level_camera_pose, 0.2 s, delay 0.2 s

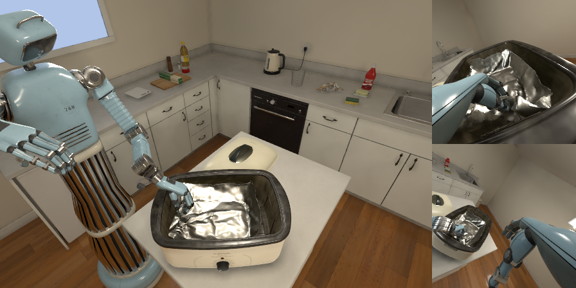R -463 390 456, 0 100 0, 99 0 -10, 108, tips 16 23 126, 25 155 127, 7 155 127, -11 156 122, -28 156 103. L -193 811 609, -17 92 -34, -98 -18 -1, 0, tips 15 -84 125, 24 -92 127, 7 -91 128, -11 -91 122, -27 -93 106. Camera 970, -3 61 79, 100 5 0
R384598364500600500599500490108t500500500i500500500m500500500r500500500l500500500 L452703402483592466402482499000t500500500i500500500m500500500r500500500l500500500

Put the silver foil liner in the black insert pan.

L452705402484593466402482498000t503482492i498512496m499508497
